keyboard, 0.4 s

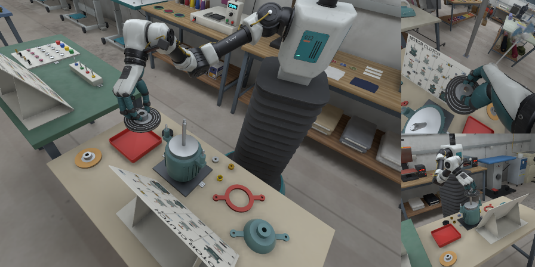R -146 410 472, 27 95 -17, -53 0 -85, 25, tips 15 25 124, 24 65 126, 6 66 125, -10 43 56, -22 42 51. Base. Camera 770, 6 71 70, 100 -8 0

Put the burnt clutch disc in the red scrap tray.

> d1 x14 B 26 -93 4.3
